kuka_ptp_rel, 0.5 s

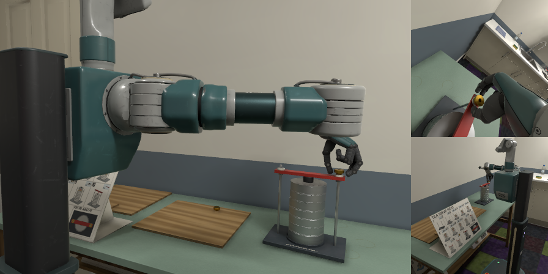R joints 89 67 -85 92 54 -102 102, 543 -450 245, 1 2 -100, 15 -99 -2, 33, tips 15 22 124, 23 70 125, 6 70 125, -10 40 63, -21 39 57. Torso joints 721. Base. Camera -368 -553 416, 84 53 -10, 53 -85 2

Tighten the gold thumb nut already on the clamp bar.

PTP_REL {A1 -3.76, A2 14.17, A3 3.80, A4 5.00, A5 13.72, A6 36.42, A7 -58.12}
GRIP(32.8)
SET_ring({ring_x 0.1, ring_y -0.4, ring_z 1.2})
SET_little({little_x -0.3, little_y -0.2, little_z 2.1})
